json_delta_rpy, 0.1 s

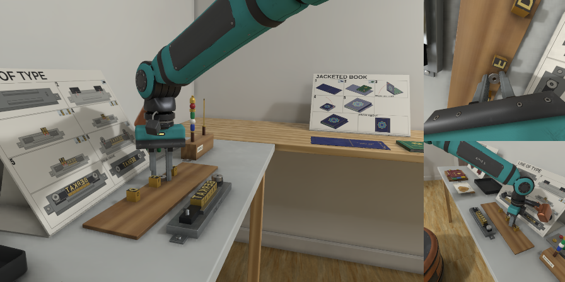R 706 -314 21, 0 0 -100, 81 59 0, 23. Camera 330 274 262, 38 -90 -22, -92 -39 1

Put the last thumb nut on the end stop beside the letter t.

{"arm": {"position": {"x": 0.2, "y": 0.5, "z": 7.2}, "rotation": {"roll": 0.1, "pitch": 0.1, "yaw": 0.3}, "grip": 0.00}}
